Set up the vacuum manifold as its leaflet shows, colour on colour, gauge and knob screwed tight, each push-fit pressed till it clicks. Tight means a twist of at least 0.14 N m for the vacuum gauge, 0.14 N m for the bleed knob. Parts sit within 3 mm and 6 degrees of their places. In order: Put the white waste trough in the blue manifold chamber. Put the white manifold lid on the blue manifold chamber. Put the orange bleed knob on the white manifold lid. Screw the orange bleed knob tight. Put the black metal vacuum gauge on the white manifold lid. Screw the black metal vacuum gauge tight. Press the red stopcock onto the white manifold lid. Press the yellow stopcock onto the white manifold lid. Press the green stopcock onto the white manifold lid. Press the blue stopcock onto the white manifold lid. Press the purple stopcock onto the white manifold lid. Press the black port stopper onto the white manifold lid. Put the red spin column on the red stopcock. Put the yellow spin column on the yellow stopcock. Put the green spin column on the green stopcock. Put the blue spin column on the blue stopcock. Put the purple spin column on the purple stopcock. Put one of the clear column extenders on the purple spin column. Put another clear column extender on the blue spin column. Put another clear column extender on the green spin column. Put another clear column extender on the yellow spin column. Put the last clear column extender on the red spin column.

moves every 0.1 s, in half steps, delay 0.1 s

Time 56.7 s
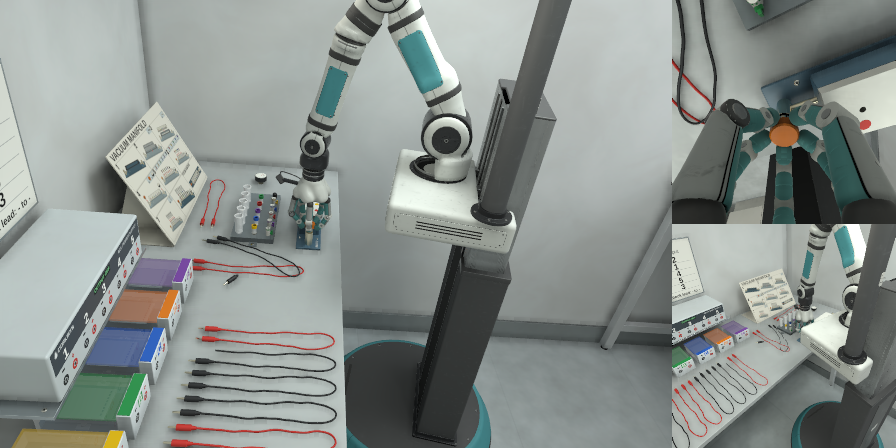C533 R499695549500600500590500543029t500478646i521494647m513519647r487518647l479494646e532536542

R502498501499398502500t500497500l497499500
R502498501500400500500t500499500i502499500
R502498501500398500500t500499500
R502498501500398500500i501500500m500501500
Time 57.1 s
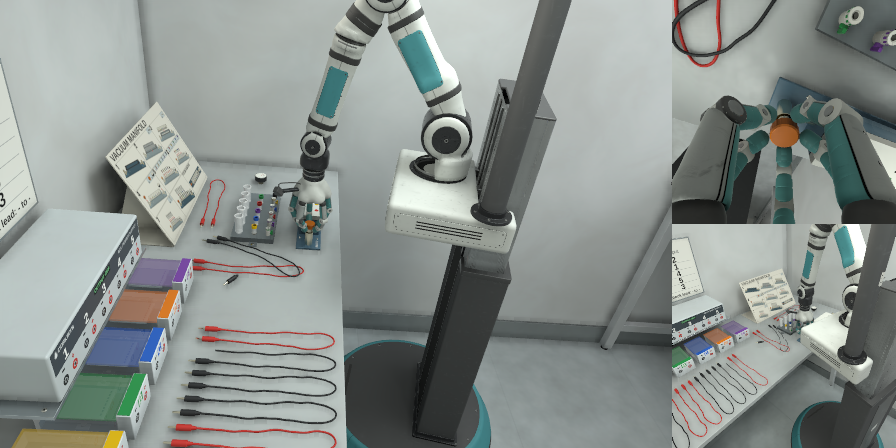C533 R499695549500600500534500594035t500475646i524492647m515521647r485521647l476493646e532536542

R503498503500400500500
R501500502500400500500
R502500501500398500500
R502498501500398500500
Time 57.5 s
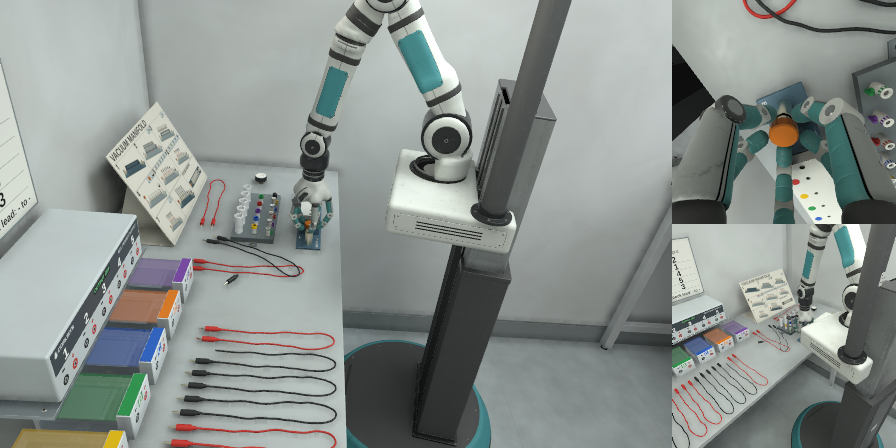C533 R499695549500600500468500595036t500474646i525492647m515521647r485521647l476493646e532536542

R502498501500398500500
R502498501500400500500
R502498501500400500500
R504498501500398500500
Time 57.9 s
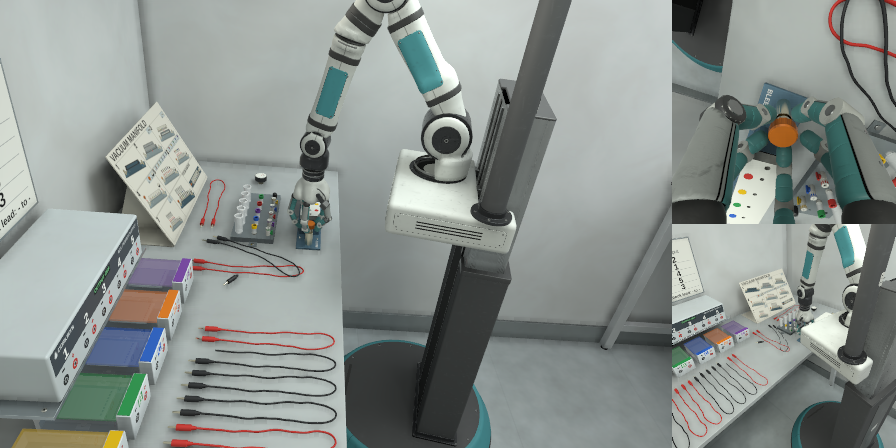C533 R499695549500600500407500537036t500474646i525492647m515521647r485521647l476493646e532536542

R504500501500398500500
R501500502500400500500
R501498502500400500500
R502498501500398500500
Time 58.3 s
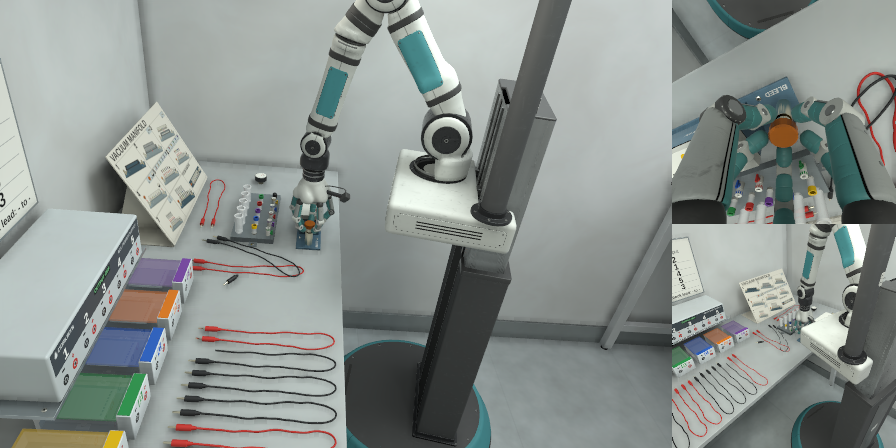C533 R499695549500600500408500462036t500474646i525492647m515521647r485521647l476493646e532536542

R502498501500398500500
R502498501500398500500
R502498501500398500500
R502500501500400500500
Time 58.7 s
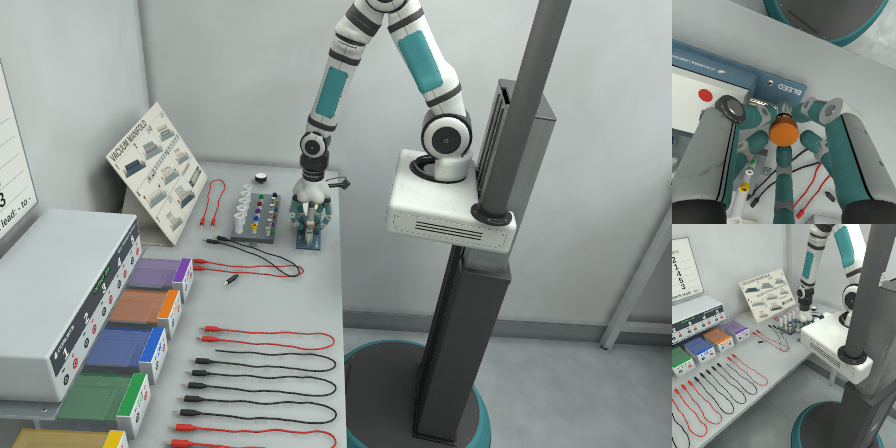C533 R499695549500600500461500408036t500474646i525492647m515521647r485521647l476493646e532536542

R502500501500400500500
R502498501500398500500
R504498501500398500500
R504498501499400502500
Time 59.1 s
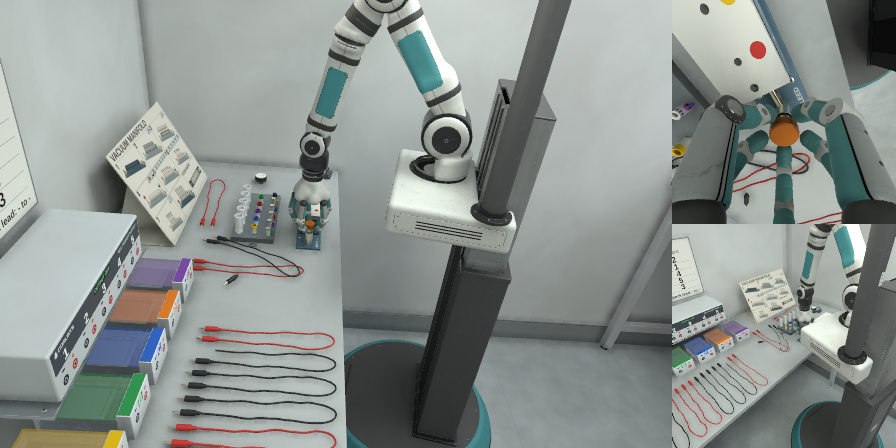C533 R499695549500600500536500407036t500474646i525492647m515521647r485521647l476493646e532536542

R501498502499400502500
R501498502500408500500
R502498501500444500500
hold
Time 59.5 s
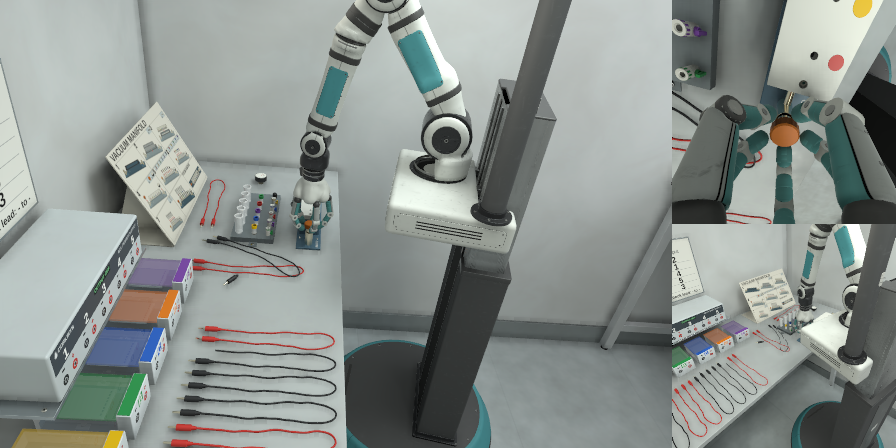C533 R499695549500600500587500451036t500474646i525492647m515521647r485521647l476493646e532536542

hold
Rt500499501i499500500m500499500r501499500
Rt500503501i496501500m498497500r503496500l503500501
Rt500504501i495502500m497496500r503495500l504501501
Rt500506500i495502500m497496500r503495500l505501500
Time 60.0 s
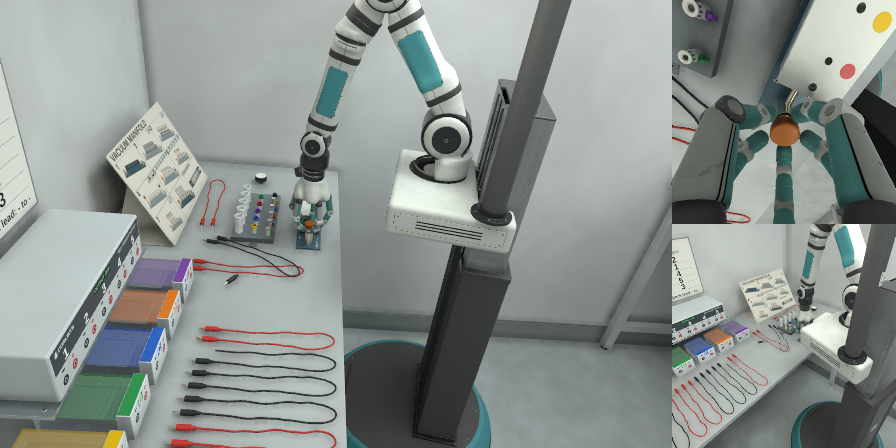C533 R499695549500600500589500454033t500475647i523492647m514520647r486519647l476492647e532536542

R502500501500508500500t500506500i495502500m497495500r503496500l506502500
R502500501500544500500t500503498i495502497m497496497r503496497l505501497
R502500501500584500500t500506496i490503494m494492494r506491494l509503495
R502500501500602500500t500509494i485505491m491488491r509487491l513504492
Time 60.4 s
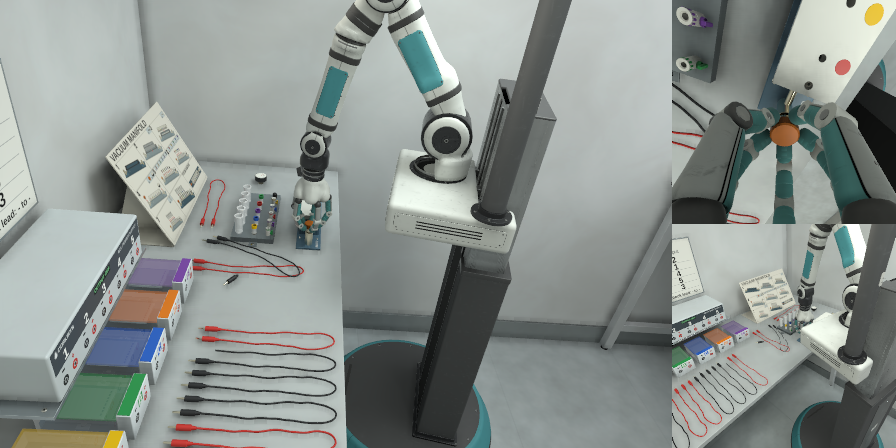C533 R499695549500600500581500441026t500479648i521493648m513517647r488517648l480494647e532536542

R502498501500606500500t500511493i484507490m490487491r510486490l515505491
R502498501500606500500t500512494i483507490m490487491r510486490l515505491
R502496501500606500500
R504496501500606500500
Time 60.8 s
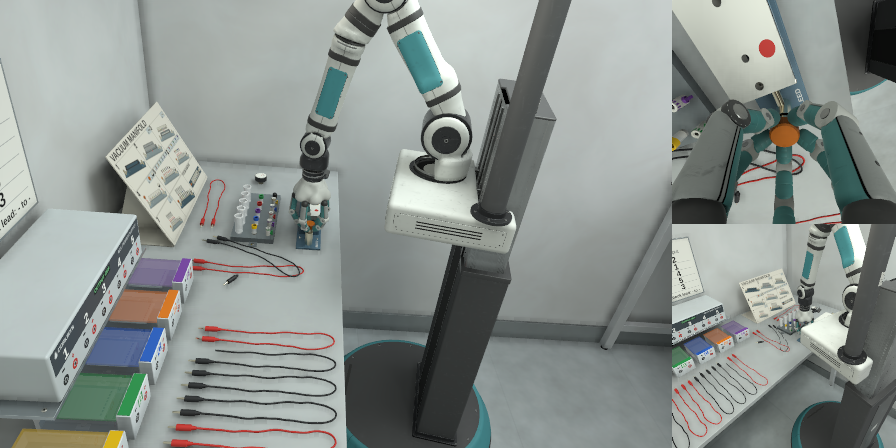C533 R499695549500600500506500400024t500480646i520493646m512516646r489516646l482494645e531536542

R504496501500606500500
R502496501500606500500
R502496501499606502500
R502496499499606502500
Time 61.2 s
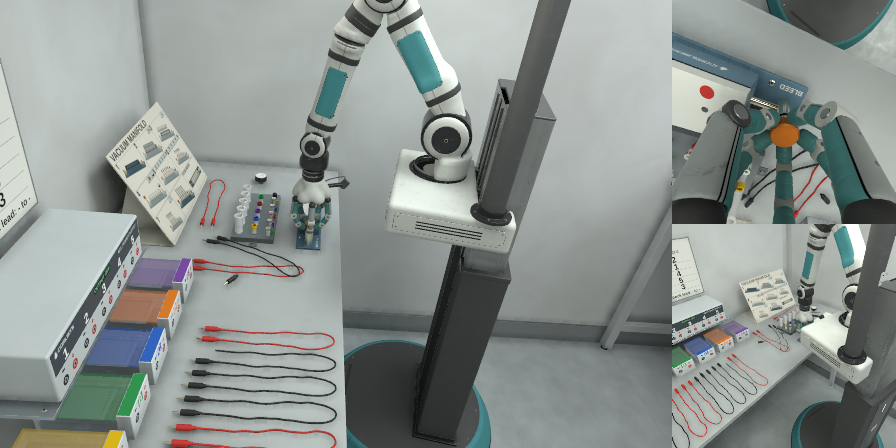C533 R499695549500600500440500420024t500480646i520493646m512516646r489516646l482494646e531536542

R502496499498606499500
R502496499498606499500i484508490l515504491
R502496499500606500500
R502496499500606500500
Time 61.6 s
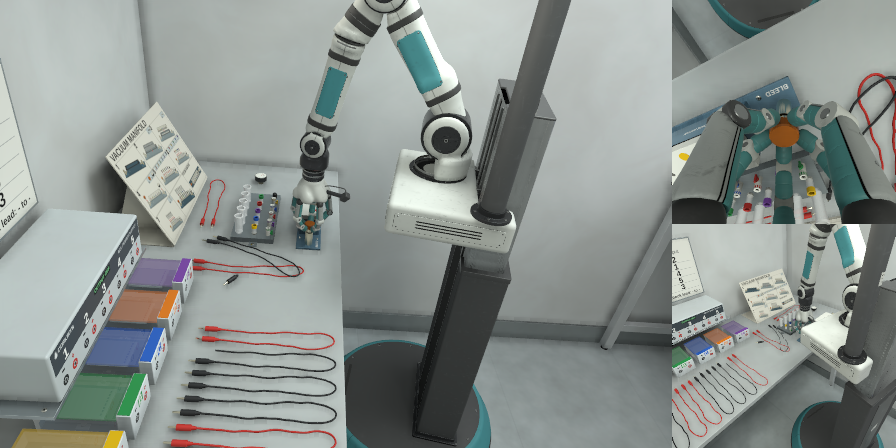C533 R499695549500600500400500498024t500480646i520493646m512517646r488516646l481494646e531536542

R502496499500606500500
R500496500500606500500
R500496500500606500500
R500496500499606502500
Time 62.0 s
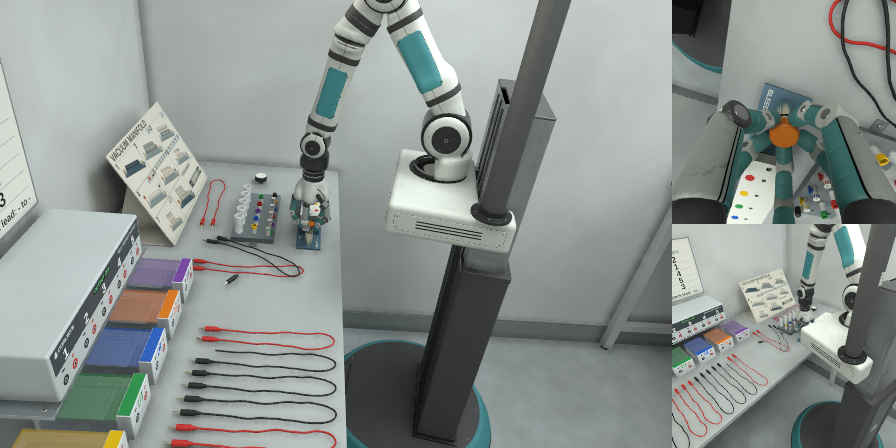C533 R499695549500600500429500571024t500480646i520494646m512517646r488516646l481494645e531536542

R500496500499606502500
R500496500500606500500
R500496500500606500500
R500496500499606502500
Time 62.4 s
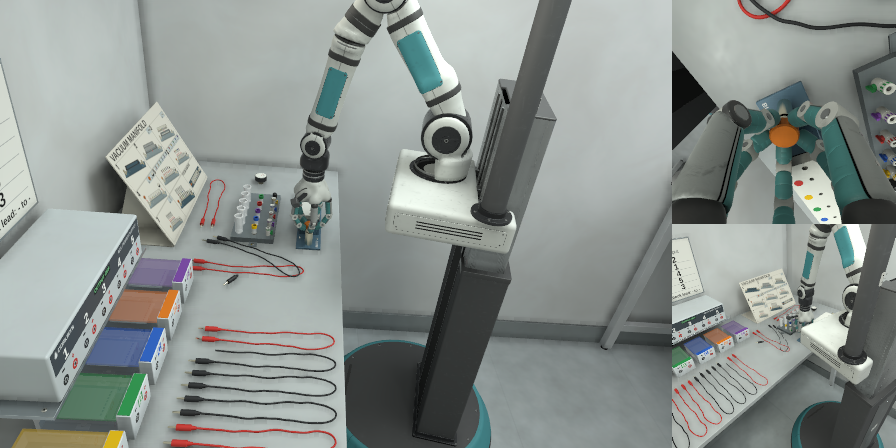C533 R499695549501600500502500600024t500480646i520494646m512517646r488516646l481494645e531536542

R500496500499606502500
R500496500500606500500
R500496500500606500500
R500496500500606500500
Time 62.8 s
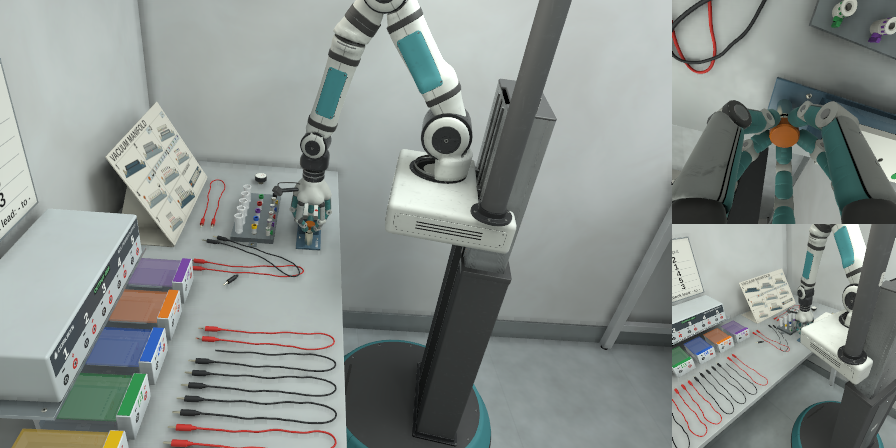C533 R499695549500600500573500568024t500480646i520494646m512517646r488516646l481494645e531536542

R502496501500606500500m492485491r511485490l515504492
R502496501500586500500
R502496501499544502500
Rt500509495i486507492m493488493r509487492l512503494
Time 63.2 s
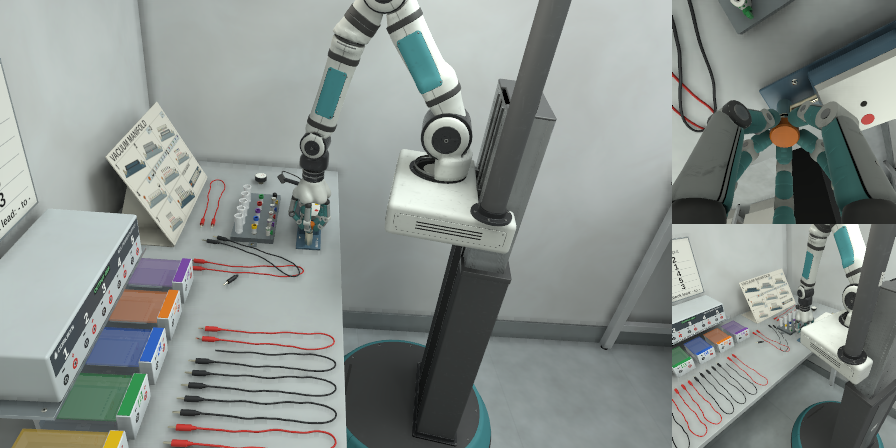C533 R499696549500600500600500507024t500480646i520493646m512517646r489516646l482494645e531536542

Rt500507496i489507494m494490494r507490493l509502495
R502496501500500500500
Rm494490495r507490494
hold
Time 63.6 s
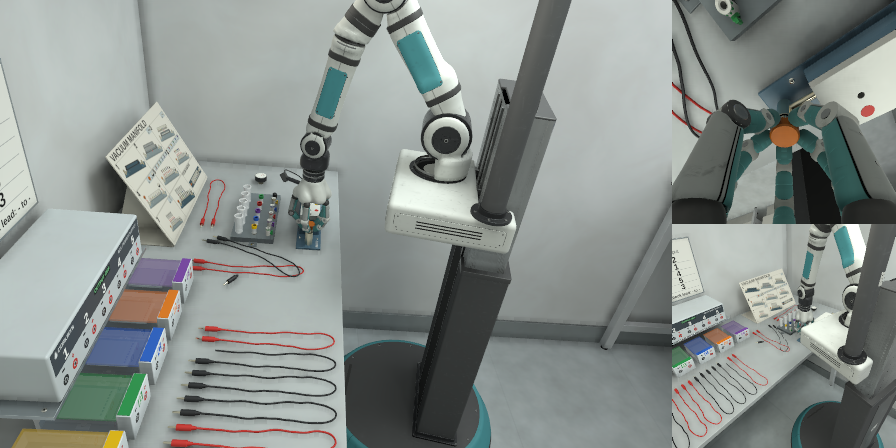C533 R499695549500600500600500505025t500480646i520494646m512517646r488516646l481494645e531536542

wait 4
R502494501t500504498i494504497m496494497r504494497l505501498
Rt500501500i499500500m500499500r500499500l501500500
Rt500499500i501500500m500501500r500501500l499500500
R502496501500492500500r500501500
R502498501500456500500t500499499i501500499m500500499r500501499l499500499
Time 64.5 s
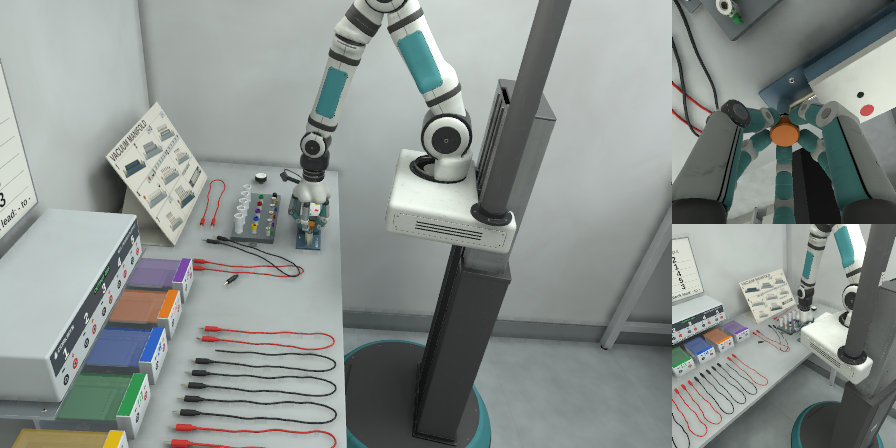C533 R499695549500600500600500507028t500478646i522493647m513519647r487518647l480494646e531536542

R504498501500416500500m501500499r499501499
R503498503500398500500t500497500i503499500m502502500r498502500l497499500
R501498502500394500500i502499500m502502500r498502500
R502500501500394500500r499501500
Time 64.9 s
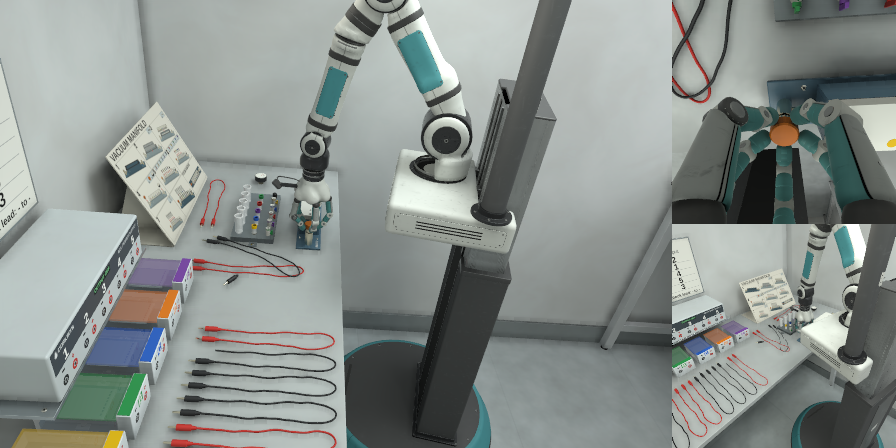C533 R499695549500600500571500570033t500476646i524493646m514520646r486519646l478493646e531536542

R502500501499394502500r499502500
R504498501499394502500t500499500l498499500
R504498501500394500500i501499500
R502498501500394500500r499501500l498499500
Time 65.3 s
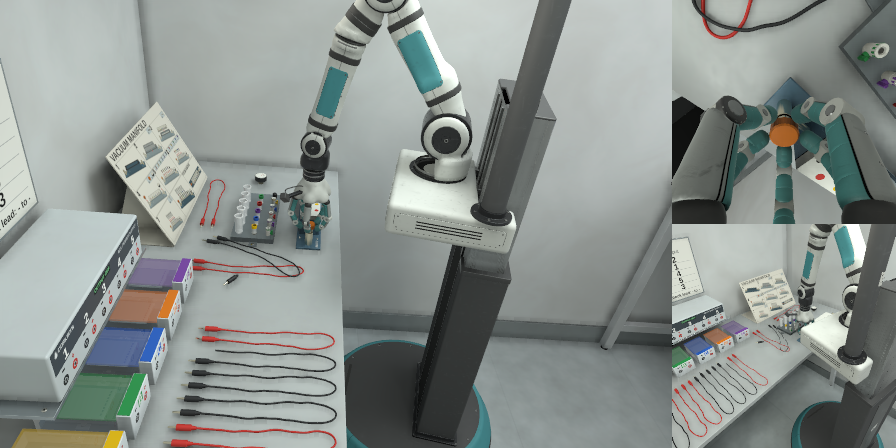C533 R499695549500600500498500600035t500475646i524492646m515521646r485521646l476492646e532536542

R500498500500396500500t500499500l499500500
R502498501500396500500t500499501l499500501
R502498501500394500500l500500501
R503498503500394500500
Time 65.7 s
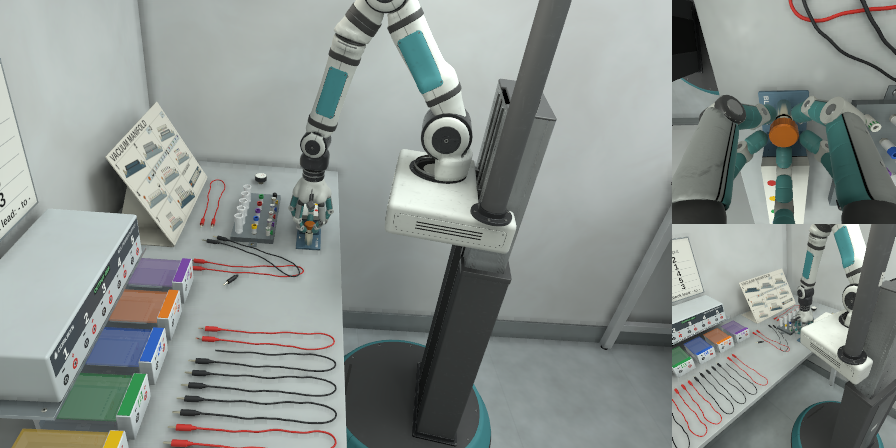C533 R499695548500600500427500568037t500474647i525492646m515521646r484522646l474492646e532536542

R501498502500394500500
R502500501500394500500
R502500501500394500500
R502498501500394500500
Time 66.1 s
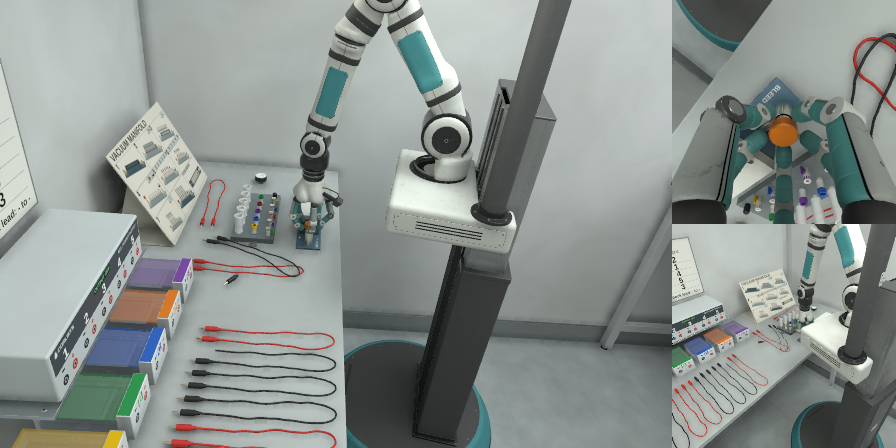C533 R499695549500600500400500495037t500473647i525492646m515521646r484522646l475492647e531536542

R502498501500394500500
R502498501500394500500
R504498501500394500500
R504498501499396502500
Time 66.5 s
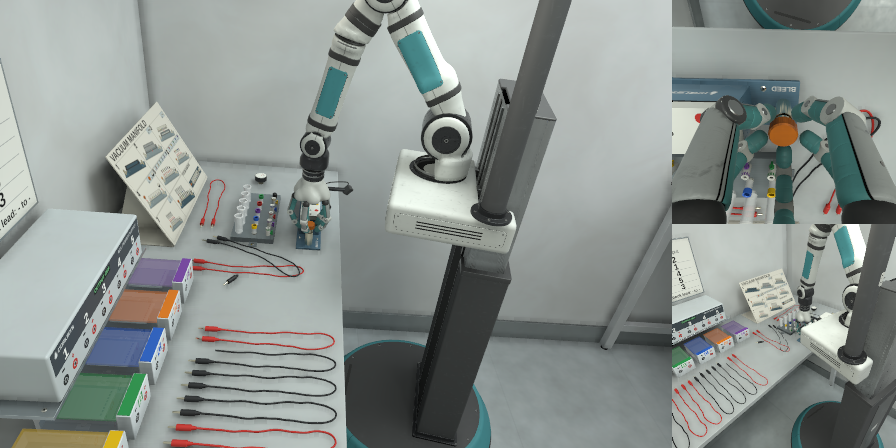C533 R499695549500600500435500424037t500473647i525492646m515521646r484522646l475492647e532536542

R502500501499396502500
R501500502500394500500
R501498502500394500500
R502498501500394500500
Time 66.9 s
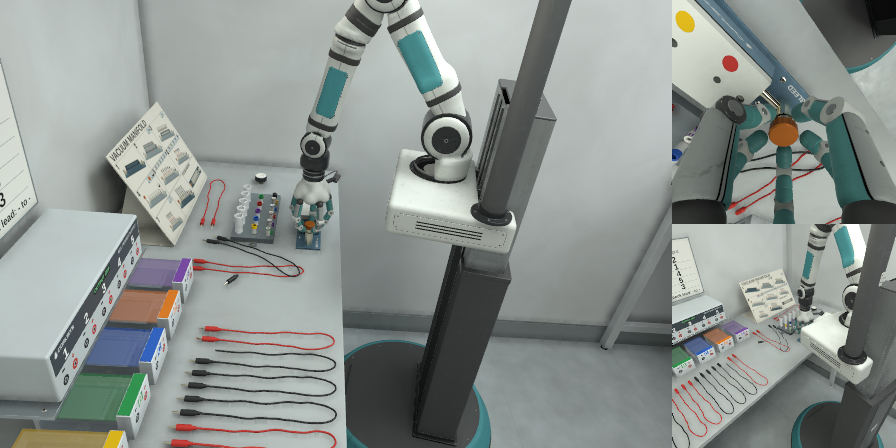C533 R499695549500600500509500400037t500473647i525492646m515521646r484522646l475492647e531536543

R502498501500394500500
R502498501500394500500
R504498501499394502500
R504498501499414502500
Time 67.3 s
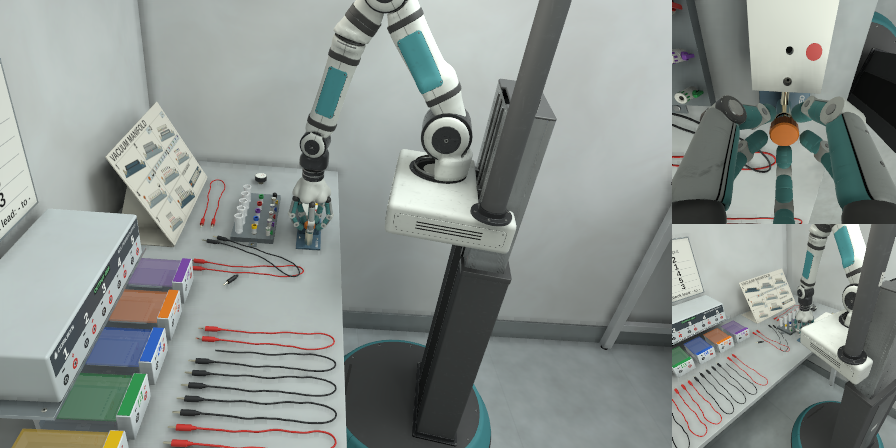C533 R499695549500600500578500437037t500473647i525492646m515521646r484522646l475492647e532536542

R502498501500456500500
hold
hold
hold
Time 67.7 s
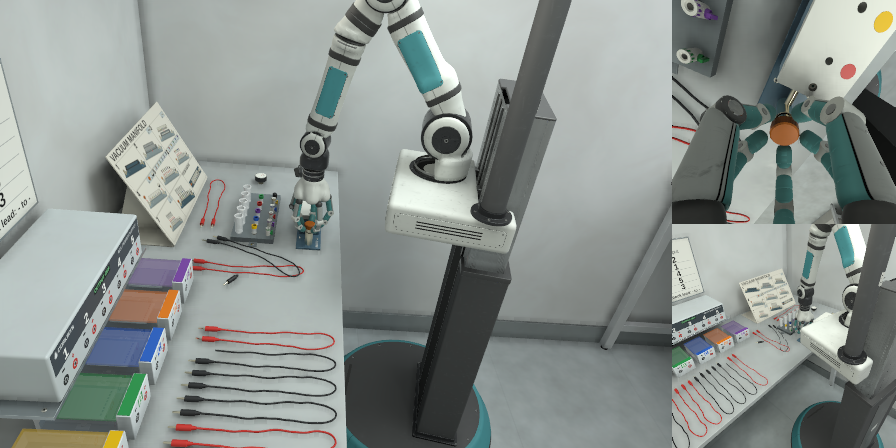C533 R499695549500600500589500454037t500473647i525492646m515521646r484522646l475492647e532536542

hold
hold
R503502503
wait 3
R502498501t500504500i498501500m499498500r501498500l503501500
R502496501t500506500i496502500m498497500r502496500l505501500
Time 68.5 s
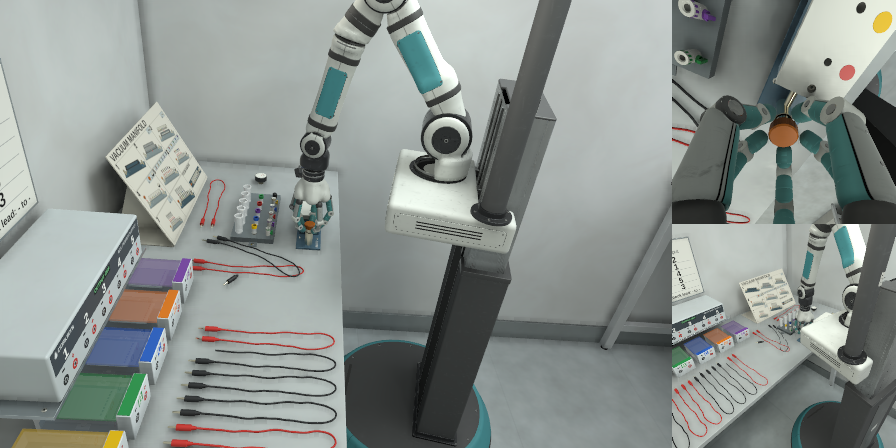C533 R499695549500600500589500454037t500474647i525492646m515521646r484522646l475492647e531536543

R502498501
R502500501500506500500t500505499i496501500m498496500r503496500l505502499
R502500501500542500500t500501499i496501500m498496500r503497500l504502499
R504500501500582500500i496501500m497496500r503497500l501500500
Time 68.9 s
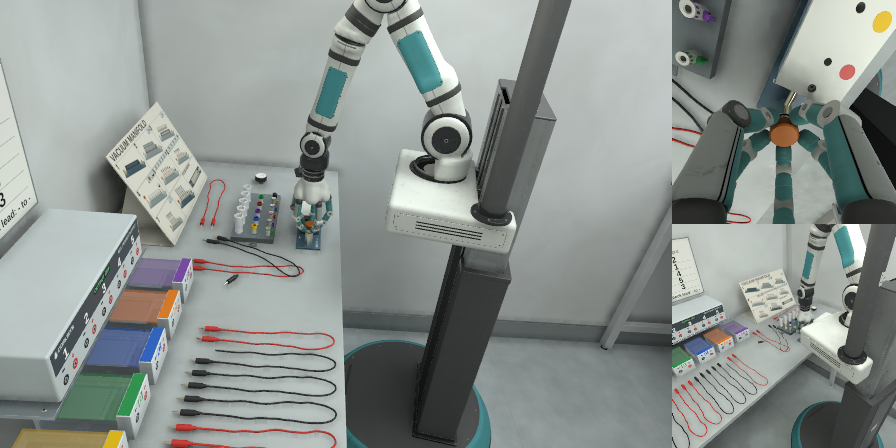C533 R499695549500600500586500448028t500479647i521493647m513518647r487518647l479494647e531536542

R504500501500598500500t500505498i495502497m496496497r503496497l506501497
R502500501500600500500t500511495i489505493m492492493r506490493l513503493
R502500501500602500500t500515493i484507490m489487490r510486490l519505489
R502498501500602500500r509486491l518504490
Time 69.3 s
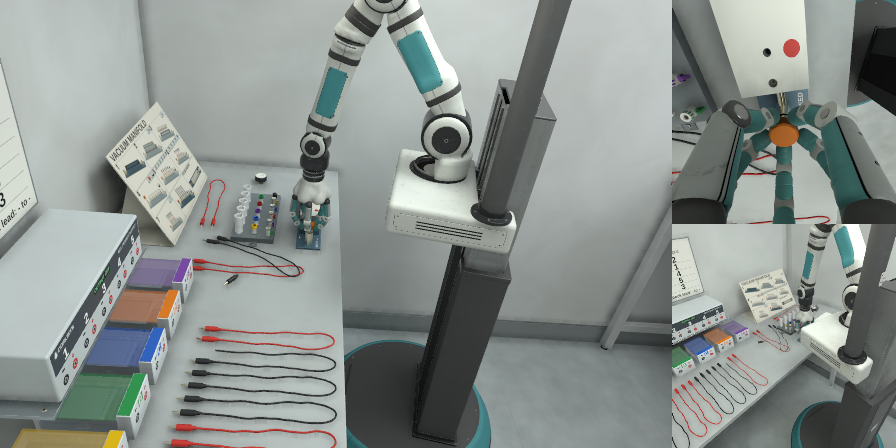C533 R499695549500600500529500404025t500480646i519493646m512516646r488517646l480494646e531536543

R502498501500602500500
R502498501500602500500
R502498501500602500500
R502498501500602500500
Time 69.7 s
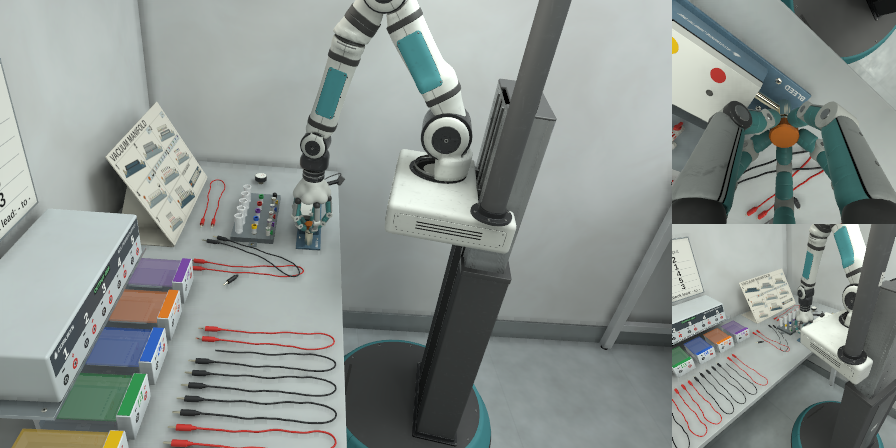C533 R499696549500600500454500411024t500480646i519494646m512516646r488517646l481494646e531536542

R502498501500600500500
R502498501500600500500
R502498501500602500500
R502498501499602502500m489488491r508485491l518502490
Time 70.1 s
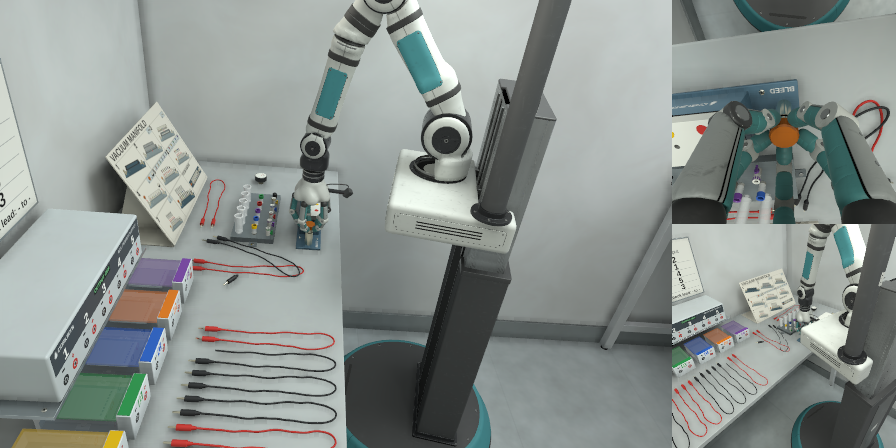C533 R499696549500600500405500468024t500480646i519494646m512516646r488517646l481494646e531536542

R502498501499602502500
R502498501498602499500
R502498501498602499500
R502498501500602500500
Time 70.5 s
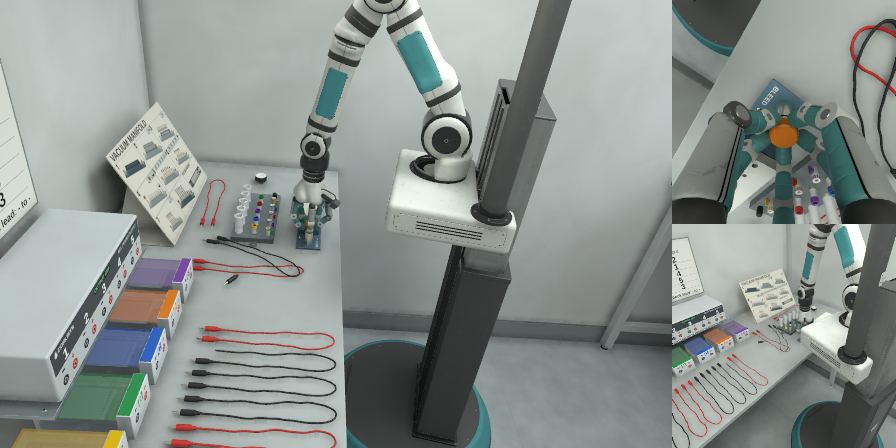C533 R499696549500600500406500535024t500480646i519494645m512516646r488516646l481494646e531536542

R502498501500600500500
R502498501500600500500
R502498501499602502500
R502498501499602502500
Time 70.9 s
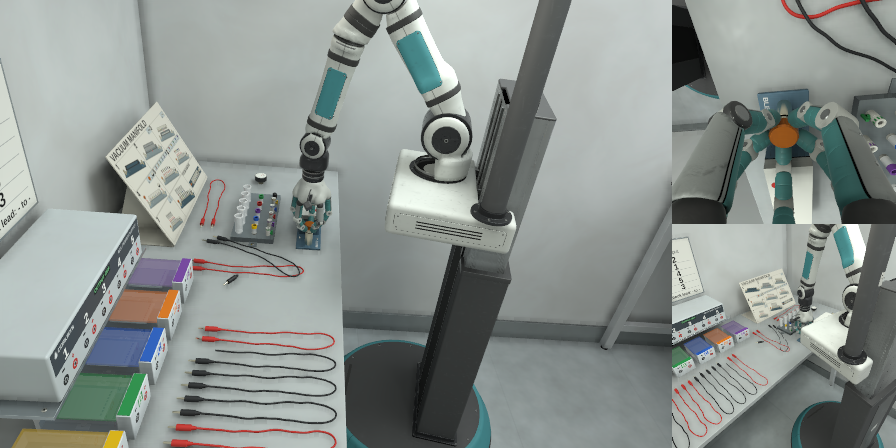C533 R499696549500600500465500594024t500480646i519494645m511517645r488516646l481494646e531536543

R504498501500602500500
R502498501500602500500
R502498501500600500500
R504498501500600500500
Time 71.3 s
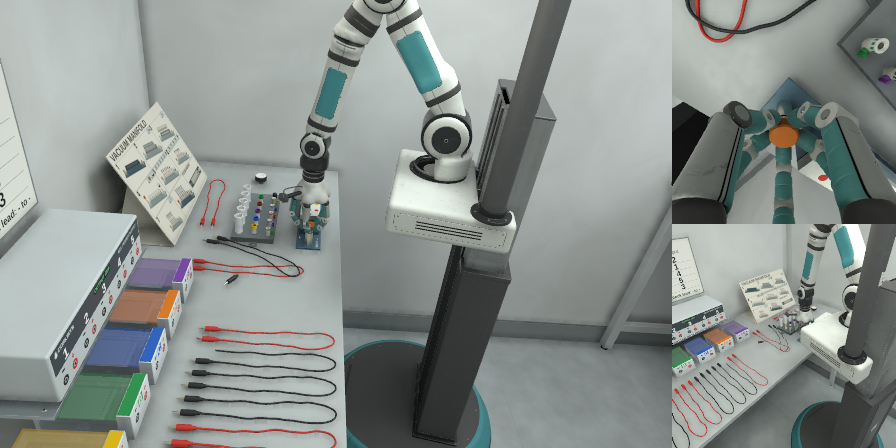C533 R499696549500600500541500591024t500480646i519494645m511517645r488516646l481494646e531536543

R504498501500602500500
R502498501500602500500
R502498501500602500500
R502498501500592500500
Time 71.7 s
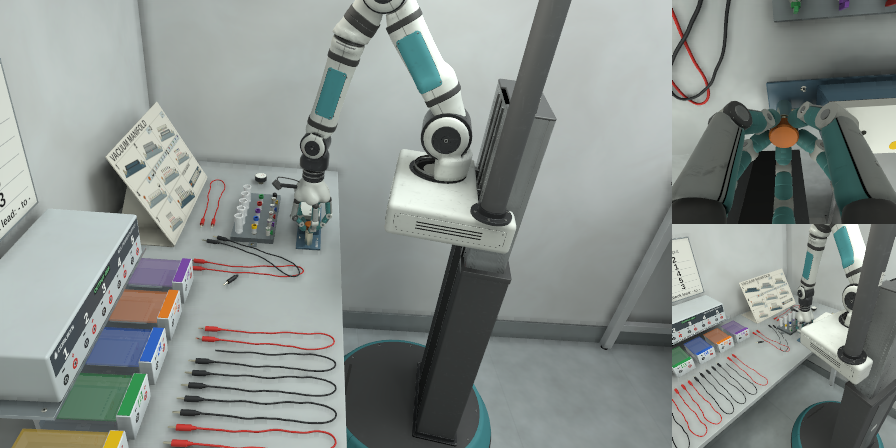C533 R499696549500600500593500537024t500480646i519494645m511517645r488516646l481494646e531537543

R502498501500554500500
hold
R502498501500502500500i485504492m490487492r508485491l518504491
hold
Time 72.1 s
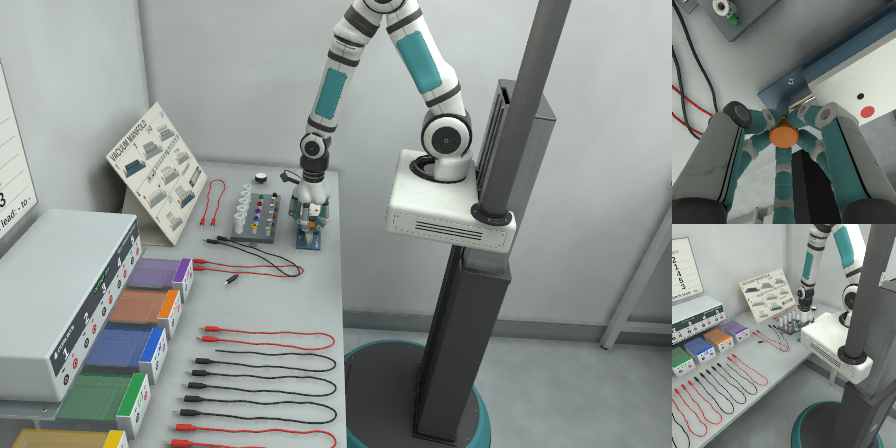C533 R499696549500600500600500504024t500480646i519494645m512517646r488516646l481494646e531537543

Rt500509495i490503494m493491494r506489494l513503493
R502496499t500503499i497501499m498497499r502497499l504501499
Rt500499500i501500500m500501500r500501500l500499500
R502498501l499500500
R502500501500490500500t500499499i500500499m500501499r499500499l499500499
R502500501500452500500i500500499r499500499l499500499
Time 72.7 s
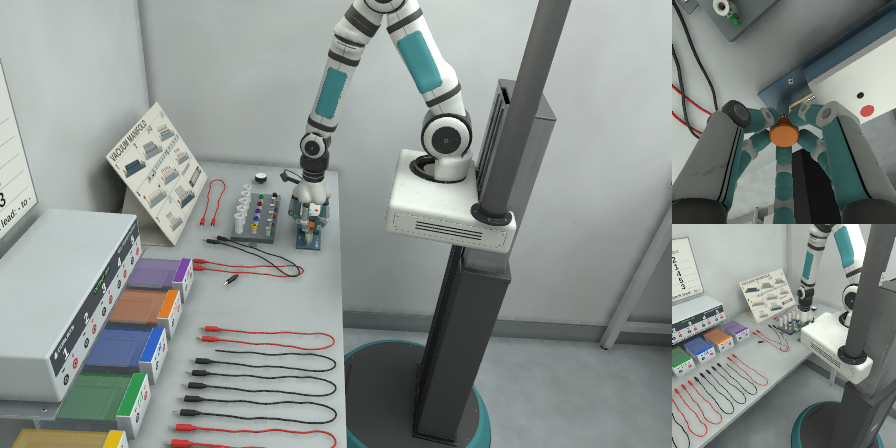C533 R499696549500600500600500505028t500478647i521494646m513518646r487518646l479493647e531536543

R504500501500414500500t500497500i503499500m502502500r498502500l497499500
R502498501500400500500t500497500m502503500r498503500l497499500
R502498501499398502500m502502500r499502500
R502498501499396502500t500498500m501501500
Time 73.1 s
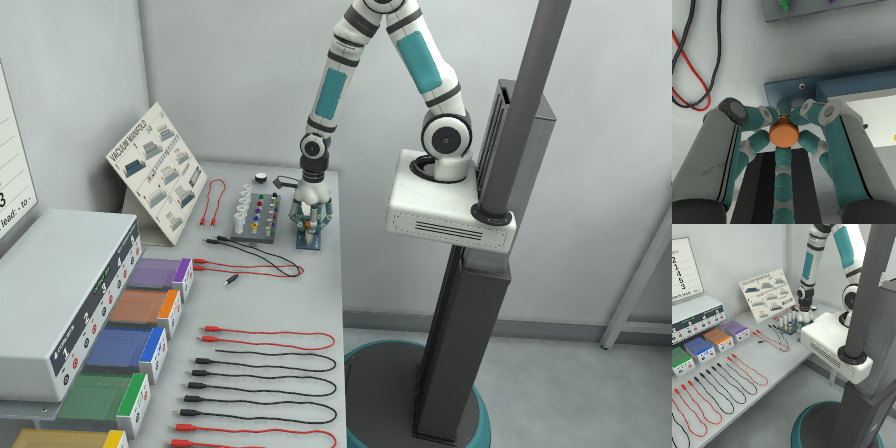C533 R499696549500600500584500555032t500476646i523493646m514520646r485519646l477493646e531537542

R504498501500396500500i501499500r500501500l499499500
R502500501500396500500m502501501r500501501
R501500502500396500500
R501498502500396500500
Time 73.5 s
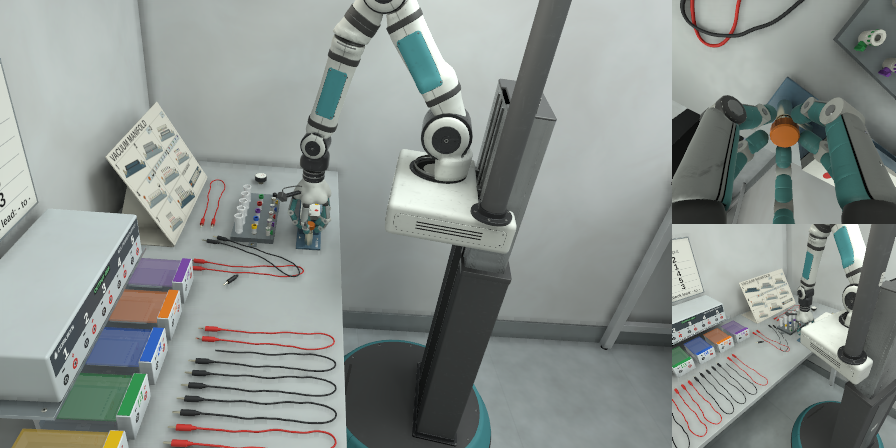C533 R499696549500600500510500599035t500474646i524492646m515521646r485521646l476492646e531537542

R502498501500398500500
R502498501500398500500
R502498501500396500500r500501500l499500500
R502500501500396500500
